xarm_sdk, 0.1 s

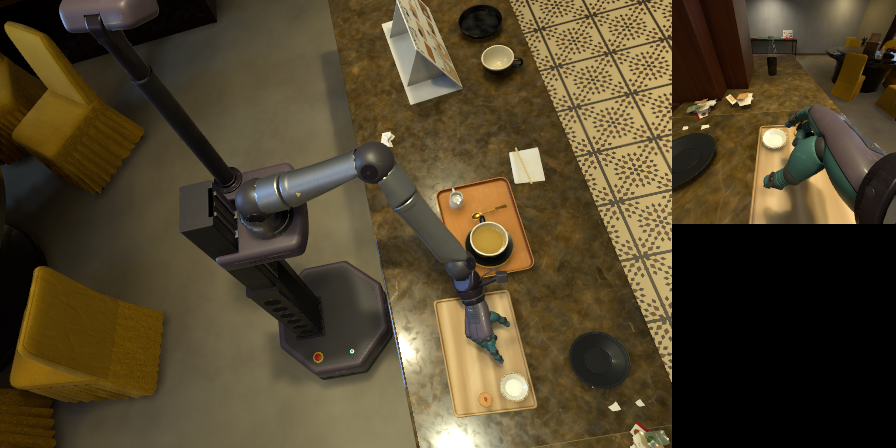R 613 -423 127, 50 -36 -79, -40 -90 16, 60, tips 15 -4 124, 14 97 125, 6 44 74, -10 40 66, -21 39 60. Base. Camera 440 -692 1532, -14 44 -89, 97 -13 -21
arm.set_servo_cartesian([613.4, -422.8, 126.6, 168.7, -36.3, -17.3])
arm.set_gripper_position(530)
arm.move_thumb(14.7, -4.2, 124.4)
arm.move_index(14.4, 97.2, 125.1)
arm.move_middle(6.3, 44.1, 73.8)
arm.move_ring(-10.1, 40.2, 66.0)
arm.move_little(-21.4, 39.1, 59.7)
base.move(0.0, 0.0, 0.0)

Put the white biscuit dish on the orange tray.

arm.set_servo_cartesian([605.3, -487.2, 101.3, 177.3, -32.5, -29.4])
arm.set_gripper_position(529)
arm.move_thumb(14.8, -4.1, 124.4)
arm.move_index(14.4, 97.3, 125.0)
arm.move_middle(6.2, 44.0, 73.0)
arm.move_ring(-10.1, 40.3, 65.3)
arm.move_little(-21.2, 39.5, 59.6)
base.move(0.0, -0.2, 0.0)
